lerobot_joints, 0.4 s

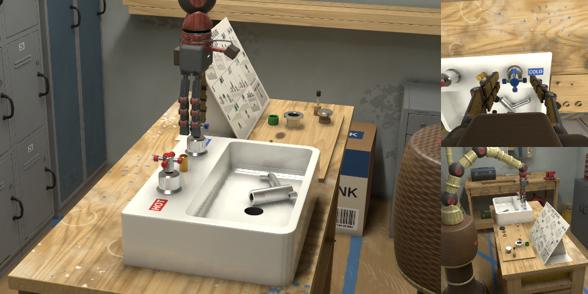R joints -43 23 24 74 0 59 19, 513 454 1052, 0 0 -100, 40 -92 0, 76. Torso joints 246. Base. Camera -469 1630 1606, 57 -73 -37, -79 -62 2
{"j1.pos": -43.1, "j2.pos": 22.5, "j3.pos": 23.8, "j4.pos": 74.2, "j5.pos": 0.2, "j6.pos": 58.9, "j7.pos": 19.3, "grip.pos": 57, "t1.pos": 245.9, "forward.pos": 0.0, "left.pos": 0.0, "turn_left.pos": 0.0}

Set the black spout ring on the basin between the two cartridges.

{"j1.pos": -43.1, "j2.pos": 22.0, "j3.pos": 23.3, "j4.pos": 74.0, "j5.pos": 0.2, "j6.pos": 60.0, "j7.pos": 19.3, "grip.pos": 57, "t1.pos": 246.0, "forward.pos": -0.1, "left.pos": 0.2, "turn_left.pos": 0.0}
